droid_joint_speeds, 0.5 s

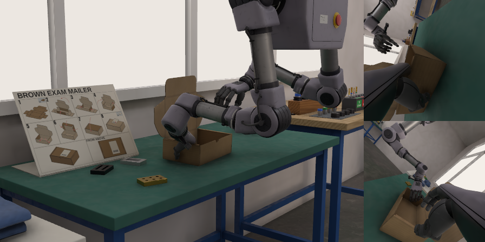R joints -3 24 121 83 -84 -69, 384 -161 962, 17 42 -89, -3 91 42, 42, tips 15 19 125, 23 75 126, 5 76 126, -13 75 122, -34 76 109. L joints -14 -6 112 41 -71 -109, 403 115 825, 58 -9 -81, 2 99 -10, 3, tips 17 -42 121, 22 -61 125, 5 -60 125, -12 -60 122, -31 -61 109. Torso joints 529. Base. Camera -688 1352 1221, 65 -75 -16, -76 -65 0

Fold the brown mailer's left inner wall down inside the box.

[0.00, 0.01, 0.00, 0.01, 0.01, 0.00, 0.56, 0.000, 0.000, 0.000, 0.000, 0.000, 0.000, 0.000, 0.000, 0.000, 0.000, 0.000, 0.000, 0.000, 0.000, 0.000, -0.16, -0.11, -0.01, 0.04, 0.42, -0.34, 1.00, 0.000, 0.000, 0.000, 0.000, 0.000, 0.000, 0.000, 0.000, 0.000, 0.000, 0.003, 0.000, 0.001, -0.002, 0.001, -0.001, 0.001, 0.000, 0.001]
